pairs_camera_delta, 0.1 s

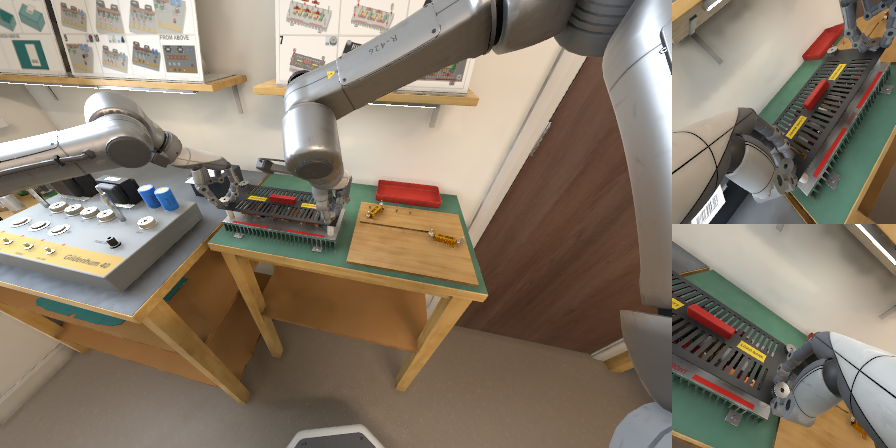R -14 -22 519, 0 76 65, 30 -62 72, 17, tips 16 35 134, 27 68 136, 7 68 135, -11 45 63. L -284 -63 566, 0 76 65, -61 51 -61, 18, tips 16 -35 134, 26 -69 135, 7 -69 135, -10 -44 64. Base. Head -5 41. Camera 421, 0 -76 -65

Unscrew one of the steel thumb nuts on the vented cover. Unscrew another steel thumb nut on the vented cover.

R: position x=+1 y=+0 z=+0 rotation rx=-0.1 ry=-22.5 rz=-18.7 grip=-15 thumb thumb_x=+1 thumb_y=+17 thumb_z=-5 index index_x=-2 index_y=-11 index_z=-3 middle middle_x=+0 middle_y=-7 middle_z=-3 ring ring_x=+0 ring_y=+1 ring_z=-2 | L: position x=+1 y=+0 z=+0 rotation rx=+0.4 ry=-19.8 rz=-17.1 grip=-15 thumb thumb_x=+1 thumb_y=-16 thumb_z=-5 index index_x=-1 index_y=+8 index_z=-2 middle middle_x=+0 middle_y=+8 middle_z=-3 ring ring_x=+0 ring_y=-1 ring_z=-2 | base forward=+0 left=+0 turn_left=+0.0
